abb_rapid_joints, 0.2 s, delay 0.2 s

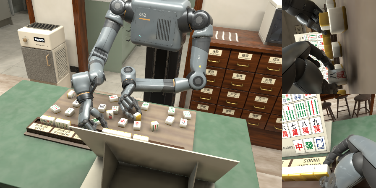R joints 34 14 -25 81 39 -56 55, 688 2 49, -5 73 -68, 98 -8 -16, 11, tips 16 26 123, 25 63 125, 6 45 64, -14 42 57. L joints 22 15 -64 94 -51 -96 31, 522 72 45, 38 80 -46, -92 30 -24, 15, tips 16 -25 123, 25 -68 124, 6 -45 64, -13 -42 57. Torso joints 612. Base. Camera 1302 377 675, -79 -29 -53, -37 93 5
T_ROB_R: MoveAbsJ [34.2,14.1,-24.6,81.0,39.2,-55.6,54.5], vmax, fine, tool0;
T_ROB_R: g_MoveTo 10.8;
T_ROB_R: Set_thumb [16.5,26.3,123.4];
T_ROB_R: Set_index [24.9,62.5,125.0];
T_ROB_R: Set_middle [5.6,44.7,63.7];
T_ROB_R: Set_ring [-13.5,42.4,56.6];
T_ROB_L: MoveAbsJ [22.3,14.9,-63.7,93.7,-50.8,-96.1,30.8], vmax, fine, tool0;
T_ROB_L: g_MoveTo 15.2;
T_ROB_L: Set_thumb [15.7,-25.0,122.9];
T_ROB_L: Set_index [25.5,-68.5,124.4];
T_ROB_L: Set_middle [5.6,-45.0,63.6];
T_ROB_L: Set_ring [-13.4,-41.7,57.3];
Set_torso [612.4];
Set_base [0.0,0.0,0.0];

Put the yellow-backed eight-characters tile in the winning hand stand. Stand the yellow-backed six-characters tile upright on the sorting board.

T_ROB_R: MoveAbsJ [36.5,15.6,-26.1,83.9,37.0,-61.2,55.3], vmax, fine, tool0;
T_ROB_R: g_MoveTo 27.3;
T_ROB_R: Set_thumb [16.5,16.0,123.4];
T_ROB_R: Set_index [26.0,75.1,125.0];
T_ROB_R: Set_middle [5.6,44.4,71.0];
T_ROB_R: Set_ring [-13.4,40.9,63.3];
T_ROB_L: MoveAbsJ [20.0,17.7,-59.5,104.4,-44.6,-92.1,27.2], vmax, fine, tool0;
T_ROB_L: g_MoveTo 20.9;
T_ROB_L: Set_thumb [16.7,-21.0,122.9];
T_ROB_L: Set_index [26.0,-71.4,124.4];
T_ROB_L: Set_middle [5.6,-43.5,69.8];
T_ROB_L: Set_ring [-13.4,-40.2,63.0];
